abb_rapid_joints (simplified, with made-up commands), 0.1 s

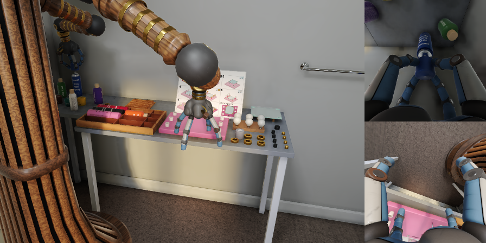R joints 99 67 -122 120 53 -77 -57, 409 -458 96, 0 0 -100, 0 100 0, 195, tips 0 -110 179, 109 0 179, 0 109 179, -109 0 179. L joints -6 66 91 90 -50 -82 -110, 652 671 219, 28 10 -95, -88 43 -21, 51, tips 0 35 178, 35 0 178, 0 -36 178, -35 0 177. Torso joints 499. Base. Camera -559 -1001 653, 77 50 -40, 55 -84 2
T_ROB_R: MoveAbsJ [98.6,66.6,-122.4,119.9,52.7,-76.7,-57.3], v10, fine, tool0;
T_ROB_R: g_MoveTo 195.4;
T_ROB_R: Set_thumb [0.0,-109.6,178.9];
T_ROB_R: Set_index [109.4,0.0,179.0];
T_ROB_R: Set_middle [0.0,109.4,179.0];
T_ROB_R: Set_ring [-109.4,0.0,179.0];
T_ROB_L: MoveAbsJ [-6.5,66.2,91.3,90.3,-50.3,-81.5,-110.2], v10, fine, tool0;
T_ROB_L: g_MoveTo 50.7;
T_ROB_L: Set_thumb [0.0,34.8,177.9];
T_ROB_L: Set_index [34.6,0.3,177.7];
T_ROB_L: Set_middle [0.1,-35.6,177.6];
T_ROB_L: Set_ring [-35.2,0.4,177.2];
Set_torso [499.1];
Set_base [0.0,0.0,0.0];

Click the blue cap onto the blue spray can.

T_ROB_L: MoveAbsJ [-6.6,66.1,91.4,90.4,-50.2,-81.4,-110.2], v10, fine, tool0;
T_ROB_L: g_MoveTo 35.6;
T_ROB_L: Set_thumb [0.0,17.7,169.9];
T_ROB_L: Set_index [10.6,1.3,165.7];
T_ROB_L: Set_middle [-0.3,-11.4,166.6];
T_ROB_L: Set_ring [-11.8,-1.1,166.7];
Set_base [-0.1,-0.1,0.0];
